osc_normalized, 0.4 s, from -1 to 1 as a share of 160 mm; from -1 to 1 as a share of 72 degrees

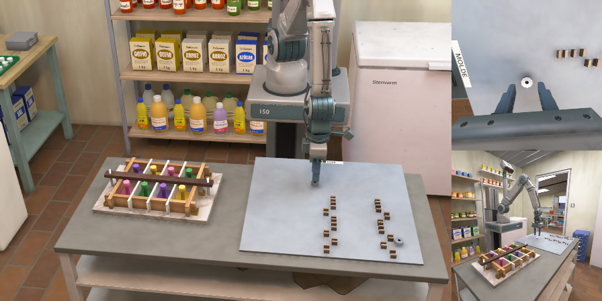R 453 113 55, 0 0 -100, 100 3 0, 40. Base. Camera 1835 69 1009, -83 -14 -54, -14 99 -3

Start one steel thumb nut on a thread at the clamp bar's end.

[0.000, 0.002, -0.131, 0.000, 0.000, 0.000, 0.27, 0.000, 0.000, 0.000]
